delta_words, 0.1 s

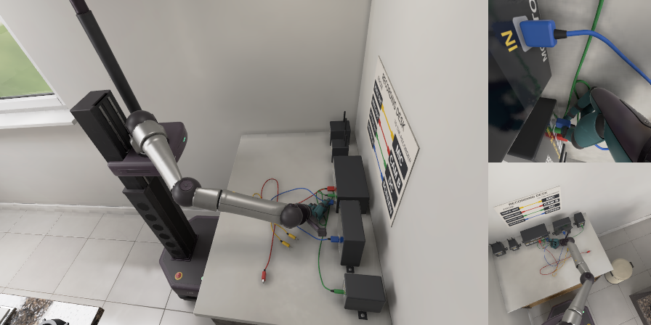R 171 873 644, 74 8 67, -11 99 1, 2, tips 14 34 124, 17 55 126, 6 45 62, -10 43 56, -22 42 51. Base. Camera 911, -12 68 73, 98 18 0

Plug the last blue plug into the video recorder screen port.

R right 3 up 2 near 1 ccw 1 close 2t503512496i501489496m500500500r500500500l500500500 B500500500
